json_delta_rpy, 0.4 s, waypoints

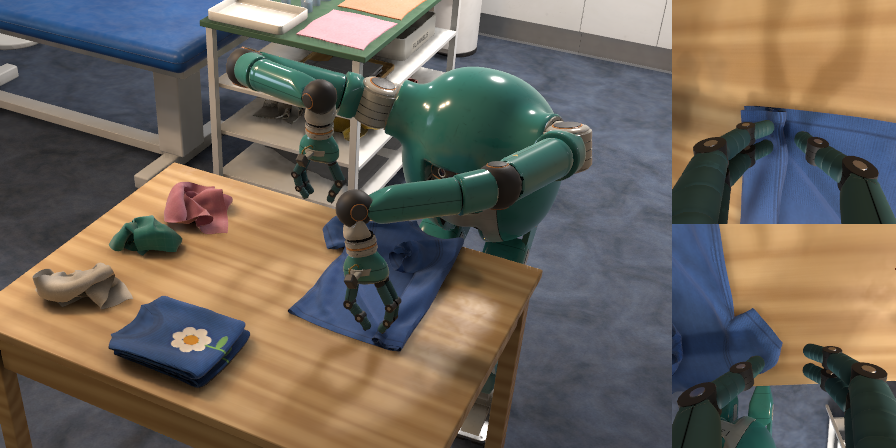R 403 -233 887, 0 1 -100, 0 -100 -1, 40, tips 0 -29 146, 12 28 147, -12 27 147. L 673 32 814, 16 30 -94, 4 -95 -30, 21, tips 0 20 146, 12 -18 147, -12 -19 147. Base. Camera 1997 579 1978, -75 -36 -55, -45 89 2

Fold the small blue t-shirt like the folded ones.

{"right": {"grip": 0.32, "thumb": {"thumb_x": 0.0, "thumb_y": 0.2, "thumb_z": 0.0}, "index": {"index_x": 0.0, "index_y": -0.1, "index_z": -0.1}, "middle": {"middle_x": 0.0, "middle_y": 0.1, "middle_z": -0.1}}, "left": {"position": {"x": -4.3, "y": 0.1, "z": 30.5}, "rotation": {"roll": -6.0, "pitch": 0.5, "yaw": 2.9}, "grip": 0.23, "thumb": {"thumb_x": 0.0, "thumb_y": 4.0, "thumb_z": 0.0}, "index": {"index_x": 0.0, "index_y": -5.0, "index_z": 0.0}, "middle": {"middle_x": 0.0, "middle_y": -4.0, "middle_z": 0.0}}}
